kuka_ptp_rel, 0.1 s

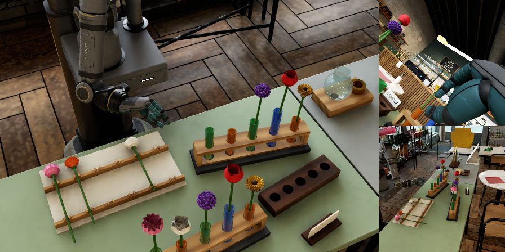R joints -8 23 -28 137 -57 -84 26, 476 52 191, 60 50 -63, 49 39 78, 8, tips 13 25 104, 13 54 106, 6 37 62. Torso joints 493. Base. Camera 1240 -207 1102, -60 26 -75, 40 92 0

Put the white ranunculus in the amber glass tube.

PTP_REL {A1 0.59, A2 1.60, A3 -1.04, A4 -1.05, A5 -3.10, A6 -1.05, A7 -3.00}
GRIP(8.7)
